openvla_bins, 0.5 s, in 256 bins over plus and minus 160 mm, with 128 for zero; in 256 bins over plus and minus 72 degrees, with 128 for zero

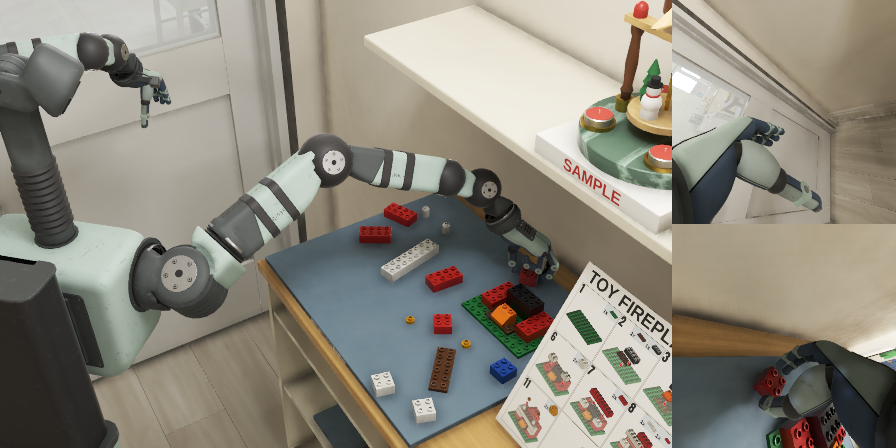R 363 87 1548, 6 80 60, 93 18 -33, 42, tips 13 12 104, 20 67 105, 5 67 105, -9 34 56. L -374 -233 1707, 5 79 60, -28 59 -76, 81, tips 13 10 103, 18 -89 104, 3 -89 105, -11 -90 102. Base. Camera 1063, -5 -79 -61

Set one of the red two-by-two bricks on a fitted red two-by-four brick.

128 130 130 128 128 128 119 128 131 128 128 125 128 128 126 128 128 128 128 128 128 128 128 128 128 255 128 128 128 128 128 128 128 128 128 128 128 128 128 128 128
